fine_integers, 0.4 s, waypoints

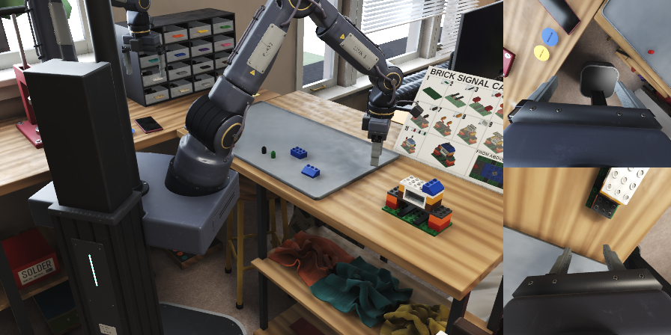R 290 -574 123, 0 0 -100, -100 7 0, 60. L 433 186 269, 0 0 -100, 0 -100 0, 110. Base. Camera -863 -586 700, 84 27 -48, 29 -96 -3
28957,-57445,12348,21409,-22956,-31,6031,43345,18567,26864,-31398,1,36,11000,0,0,0

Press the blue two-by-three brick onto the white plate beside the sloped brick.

36267,-47166,10294,26138,-17349,-8,6031,43340,18601,26852,-31412,0,17,11000,1,-1,-1
